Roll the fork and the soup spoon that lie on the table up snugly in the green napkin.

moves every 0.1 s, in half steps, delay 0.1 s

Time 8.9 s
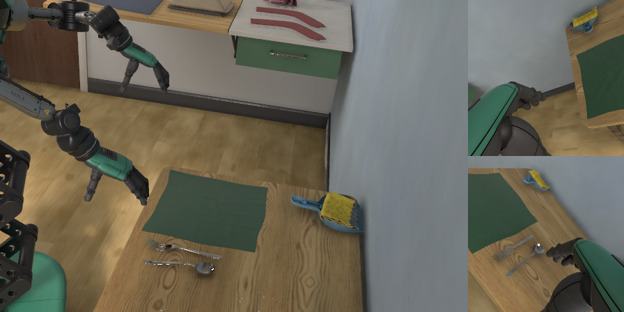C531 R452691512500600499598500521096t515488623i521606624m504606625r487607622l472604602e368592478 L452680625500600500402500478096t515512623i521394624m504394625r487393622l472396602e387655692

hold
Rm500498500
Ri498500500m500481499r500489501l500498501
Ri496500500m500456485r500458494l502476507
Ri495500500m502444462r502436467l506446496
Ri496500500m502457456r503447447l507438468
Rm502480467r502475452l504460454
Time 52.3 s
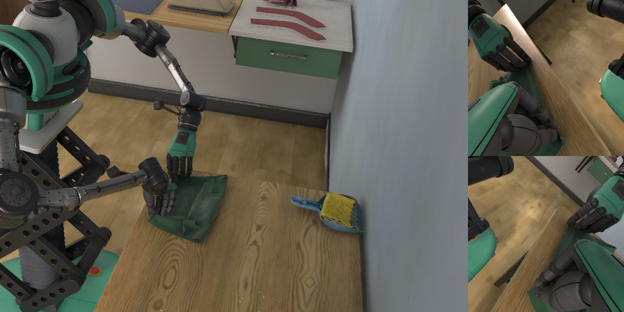C531 R467739562498600500507500600000t515540625i521547625m504547626r487547622l472549609e404681488 L477739610498600500520500598000t515461625i523449626m504451626r487453622l472451609e446672704

R556458490502512511500 L558454487504490511500
R565468486500516510500 L569464485504488509500
R571476485500518510500 L577474485504486509500
R575482486500520510500 L582478484504482509500
R575488484498524508500 L582486484503478505500
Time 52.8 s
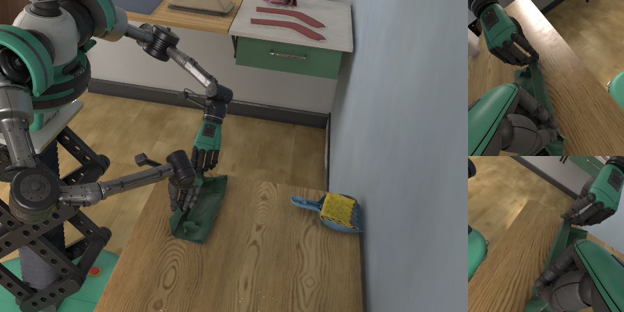C531 R484729559487599502521500598000t515540625i521547625m504548626r487547622l472549609e415680492 L495728607487599503508498600000t515461625i523449626m504451626r487453622l472451609e455672696

R573494484497528505500 L580496483504476501500e530494460
R569506485494536499500 L575508484503470497500e524496468
R564516488494544492500 L573520486502462492500e514502476
R556524488492544490500 L564530488503460488500
R551526491492542488500 L558532489501464486500
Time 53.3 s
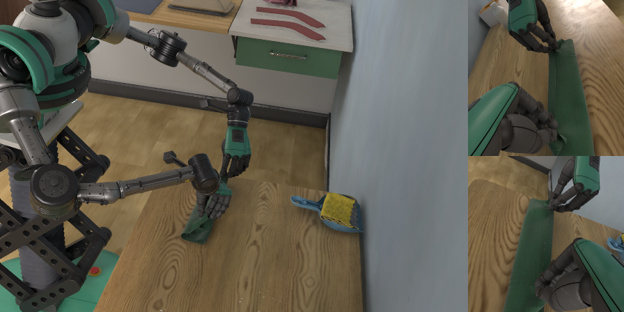C531 R503730555487599503551504586000t515540624i521547625m504548626r487547622l472549609e423680497 L516730603487599501481496598000t515461625i523449626m504451626r487453622l472451609e462672686

R543530491494538488500 L547534490501468486500
R534532493494534488500 L541534493499470487500
R528532494494530488500 L534532493499474487500
R521528497496524489500 L526528496499480487500
R511516496497514493500 L515516497500488492500
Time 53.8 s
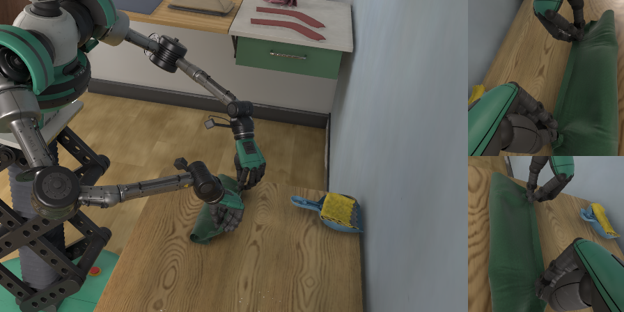C531 R514738553497600501575502566000t515540624i521547625m504548626r487547622l472549609e423683500 L528738600498600500455499589000t515460625i523449626m504451626r487453622l472451609e462675682

R502506498
hold
R500500500500500498500
hold
hold
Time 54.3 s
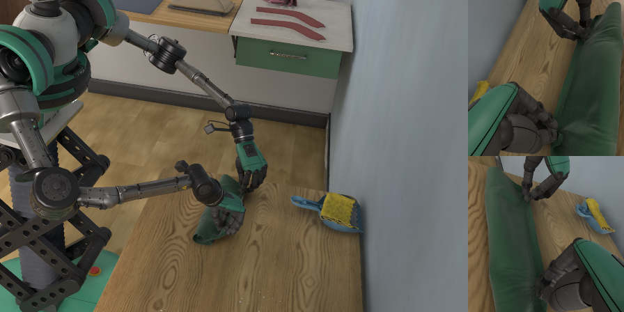C531 R515740553499600500578500562000t515540624i521547625m504548626r487547622l472549609e422684501 L529740600500600499452501588000t515460625i523449626m504451626r487453622l472451609e462676681

hold
R500498498t501515494m500495497r500501500l500501500 Lt501482494i497509497
R502498498t501505498i500504501m500505500r499510502l498509502 L504498501t501494498i498499500m499496500r499491501l497492502
R505496497t500484501i501523503m500519501r499523502l497525503 L504498499t500515500i500479502m499477501r499477502l497476503
R504496499t500470500i501535501m500538501r498535501l500533501 L504496499t500530499i500467500m500467500r498462501l500467501
R504496501t500469500i500530500m500531499r501525499l502528498 L504496499t500532499r501473499l501473499
R504496501t500480499i499520498m500520498 L504494499t500521499i499481497m501482498r502486498
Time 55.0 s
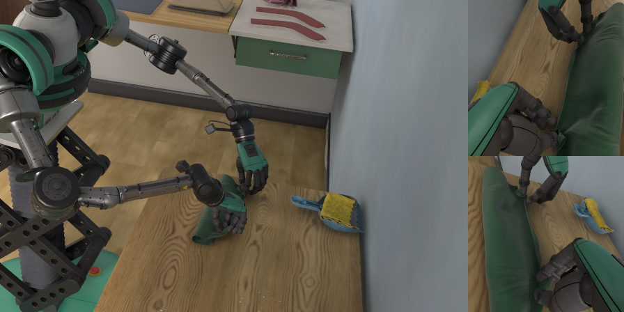C531 R515739553499600500578500562022t515528625i522565628m504565627r486567624l469571613e423684501 L530740600500600500452500588023t515471625i522434628m503433627r486432624l469430612e462676681

R504484499r502508498l502508498 L504484499r502494498l502492498
R504470499500502500500e506484491 L504470501500498500500
R499458494500512500500 L499458504500488500500i500499500
R494454490500524500500 L492454508500476500500
R486468489500534500500 L485468513500466500500
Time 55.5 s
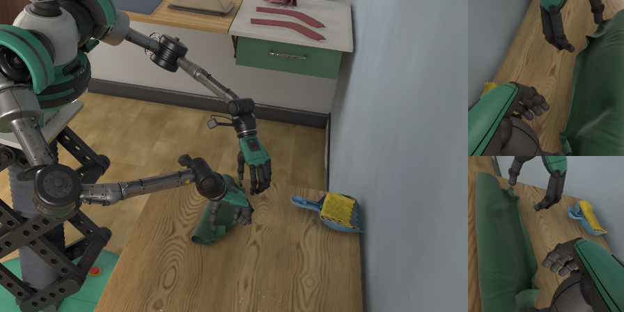C531 R517735552500600500579500561062t515508624i521585626m504585625r488585621l472588609e423681499 L531735600500600500451500587062t515492624i521415625m504415625r488415622l472413610e463674682

R480484487500542500500 L478486516500460500500
R476496486500546500500 L474496517500458502500
R476498486500546500500 L475498519500456502500
R476498486500546500500 L475498519500456500500e485504519
R476498486500546500500 L473500519502456500500
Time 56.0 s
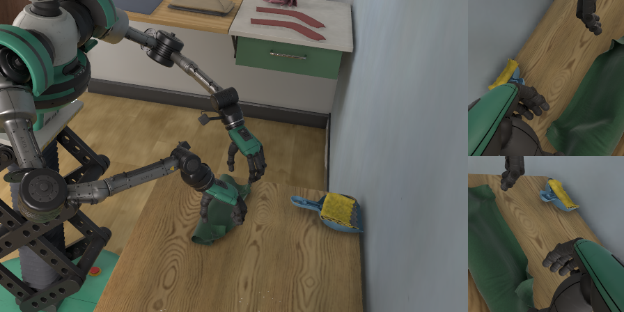C531 R511729549500600500597500526062t515508624i521585626m504585625r488586621l473588609e417683496 L526729604500600499422500563062t515492624i521415625m504415625r488414622l472412610e459674689

R472504487500544502500 L471504518502458500500
R472512489500538502500 L469514518500462502500
R474522496500526500500 L473522512500476502500
R480524499500512500500 L478524507500488500500
R487516501 L487516503
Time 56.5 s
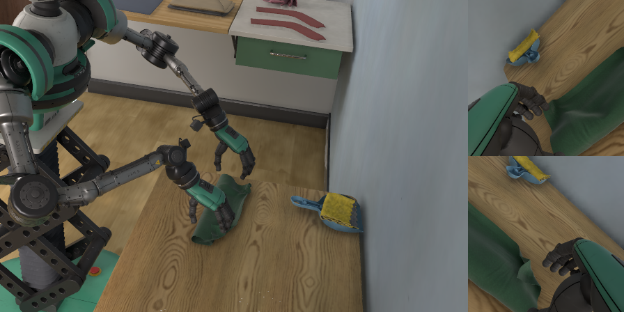C531 R505730546500600500600500492062t515508624i521585626m504585625r488586621l473588609e412687496 L519731609500600500406500534062t515492624i521415625m504415625r488414622l472412610e455677692

hold
hold
R500500500
R500504502t500504500i500498500m500497500r500497500l500499500 L500504500t500496500i500503500m500503500r500503500l500502500
R497518505498500500500t500506500i500496500m500495500r500495500l500496500 L497518497t500494500i500506500m500505500r500505500l500504500
R492534506t500506500r500495500 L495534497
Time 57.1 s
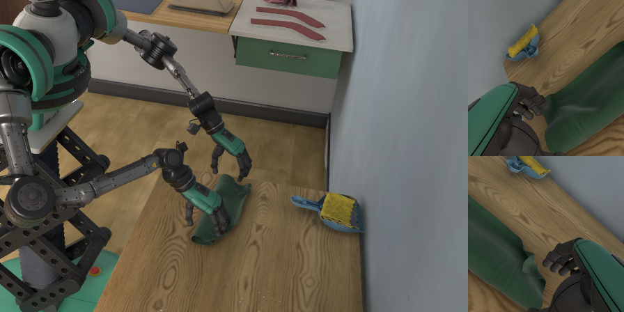C531 R503734546500600500599500489061t515509624i521585626m504585625r488586621l473588610e410688496 L517734609500600500405500531061t515491624i521415625m504415625r488415622l472413610e453678693

R495540505t500505500i500496500m500495500r500495500l500496500 L497540497502500500500t500495500i500505500m500505500r500505500l500503499
R497538503t500504500i500495500m500495500r500495500l500497500 L498536500t500496500i500505500m500505500r500505500l500503500
R500522502t500504500i500495500m500495500r500495500l500496500 L498522500500500500500t500496500i500505500m500505500r500505500l500504500
R500506502i500495500m500495500r500495500 Lt500496500i500505500m500505500r500505500l500505500
R500502502t500504500i500494500m500495500r500495500l500497500 L500502500t500496500i500505500m500505500r500505500
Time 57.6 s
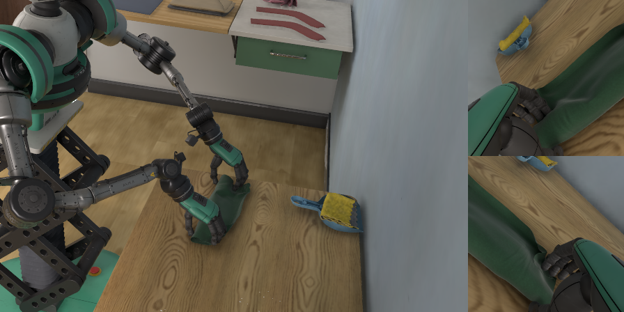C531 R502742547500600500599500489047t515516624i521578626m504577625r488578621l473582610e409690498 L516742609500600501405499531047t515484624i521423625m504422625r488422622l472418609e452681691

Ri500494500m500495500r500495500l500497500 L500502498t500496500i500504500m500505500r500505500l500504500
Rt500504500i500494500m500495500r500495500l500497500 Lt500496500i500504500m500505500r500505500l500505500
R500502500t500504500i500494499m500495500r500496500l500497500 L498502498t500496500i500504500m500504500r500505500l500505500
R500502502t500504500i500494499m500496500r500496500l500497500 Lt500496500i500504500m500504500r500505500l500505500
Rt500504500i500494500m500496500r500496500l500496500 Lt500496500i500504500m500504500r500505500l500505500
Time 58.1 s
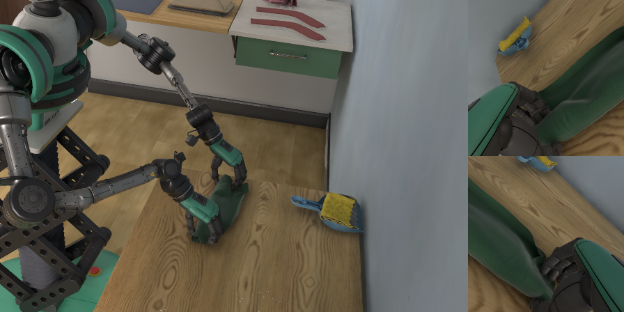C531 R502742547500600500599499489033t515521624i521570626m504569625r488570621l473577610e409690499 L516742608500600500405500531034t515479624i521430625m504430625r488430622l472426609e452681690

Rt500504500m500496500r500496500 Lt500495500i500504500m500504500r500505500l500505500
R502502502t500504500i500496500m500496500r500496500l500496500 L500502498t500495500i500504500m500504500r500505500l500505500
Rt500504500i500495500m500496501r500496500l500496500 Lt500494500i500504500m500504500r500505500l500505500
Rt500504500i500495500m500496501r500496500l500496500 L500502498t500494500i500504500m500504500r500505500l500505500
Rt500505500i500495500m500496500r500496500l500495500 Lt501494500i500504500m500504500r500505500l500505500
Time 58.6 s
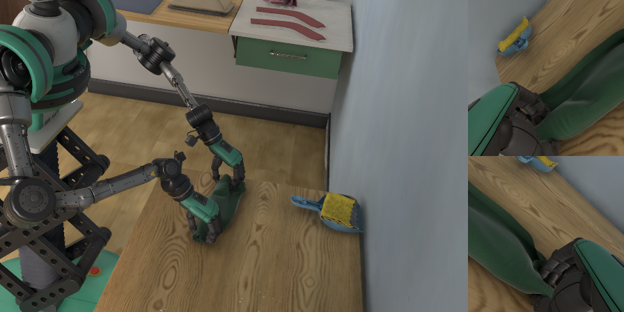C531 R502742548500600500599500489021t515526624i521563625m504562625r488564621l472571610e409691499 L516742608500600500405500531024t514475625i521436625m504436625r488438622l472434609e453681690

R500502500t500505500i500495500m500495500r500496500l500495500e505494497 Lt501494499i500504500m500504500r500505500l500505500
R502502502t500505500i500495500m500495500r500496500l500494500 L500502498t501493499i500505500m500504500r500505500l500506500
Rt500505500i500495500r500496500l500494500 Lt500494500i500505500m500504500r500505500l500506500
Rt500505500i500494500m500495500r500496500l500494500 Li500505500m500504500r500505500l500506500
R498498502t500505500i500494500m500496501r500496500l500494500 L498498500t500496500i500505500m500504500r500505500l501506500
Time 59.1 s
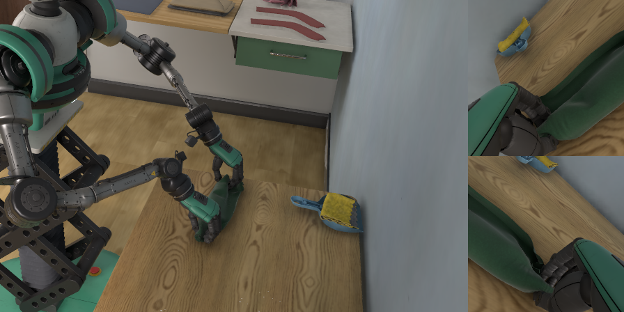C531 R503742548500600500599500489007t515533625i521555626m504555625r488558621l472563610e410690499 L516742607500600500405500531010t515467624i521442625m504442625r488445622l472442609e453681690

R496482501t500506500i500494499m500495500r500495500l500494500 L496482501t500494500i500505500m500504500r500505500l501506500
R494464501t500507500i500493498m500494500r500495500l500494500 L494462501t500494500i500506500m500505500r500505500l501505500
R489444502r500495500l500494500 L489444502t500494500i500506499m500505500e507478516
R481436504t500511497i500494498m501496499r500494500l501493499 L481436504t500493500i500507498m500505500e506474520
R470436505t501518494i499491496m501495497 L470436507t500492499m500505500
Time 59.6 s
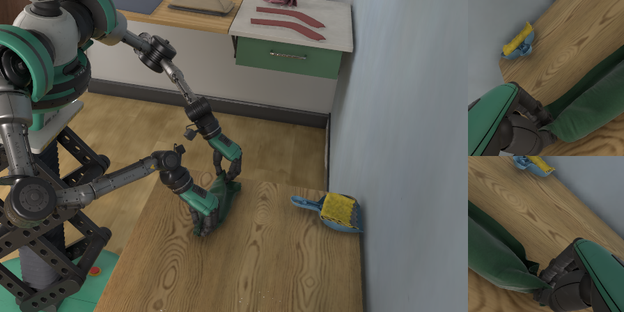C531 R501735549500600500599500489002t515534626i521550626m503550627r488551622l472554610e410689497 L514736607500600500405500531000t515462625i521447626m504449626r488453622l473450610e453679692

R461440508t501522492i499489495m501493496 L459440509t500493498i500504499m500502499
R453444510l500499500 L452446512t501486495i499508497m500504497
R448450511t501521493 L450452513t501481493i499511496m500505497
R451468509 L450468511t502480493i498512496
R459488509 L459488509
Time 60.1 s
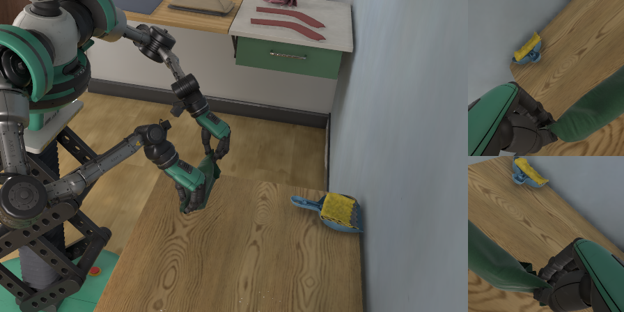C531 R492721551501600500599499489000t515535626i523551626m504550627r488547622l473549609e407685492 L505721609500600500405500531000t515462626i521449626m504450626r488453622l473451609e451674699

R478512505 L478512505
R498530502 L498530500
R517542496 L517544496
R530546495e508506508 L528548492
R537548492 L535548491
